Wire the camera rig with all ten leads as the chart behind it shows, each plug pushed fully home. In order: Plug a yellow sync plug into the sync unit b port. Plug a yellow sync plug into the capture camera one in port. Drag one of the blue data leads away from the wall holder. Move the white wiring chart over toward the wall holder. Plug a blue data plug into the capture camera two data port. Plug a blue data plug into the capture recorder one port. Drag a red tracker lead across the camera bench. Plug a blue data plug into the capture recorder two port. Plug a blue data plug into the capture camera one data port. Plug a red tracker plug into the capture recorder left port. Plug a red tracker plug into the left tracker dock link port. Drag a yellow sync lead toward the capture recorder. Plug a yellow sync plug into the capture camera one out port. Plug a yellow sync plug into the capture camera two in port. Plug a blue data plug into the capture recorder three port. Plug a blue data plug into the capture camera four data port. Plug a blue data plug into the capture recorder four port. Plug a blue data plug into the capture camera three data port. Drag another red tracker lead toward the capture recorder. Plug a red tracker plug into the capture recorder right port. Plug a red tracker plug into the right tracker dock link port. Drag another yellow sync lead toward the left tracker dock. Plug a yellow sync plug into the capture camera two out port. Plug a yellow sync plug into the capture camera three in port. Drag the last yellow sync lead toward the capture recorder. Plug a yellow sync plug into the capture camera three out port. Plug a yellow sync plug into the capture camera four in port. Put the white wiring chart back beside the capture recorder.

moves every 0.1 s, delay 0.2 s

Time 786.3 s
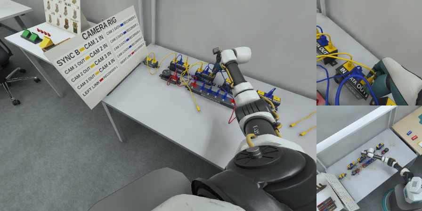C553 R588634418480598506527500596014t514526624i515567624m506544575r490540566l479539560e580592310 E471550

R500491498i500496502
R502488498
R503487498
R502488498
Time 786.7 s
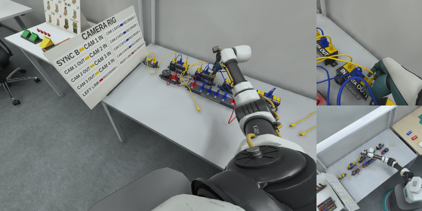C553 R588632418480598506527500596012t515528624i515567626m506544575r490540566l479539560e581592311 E471550

R502488498i500499500
R501490498
hold
hold
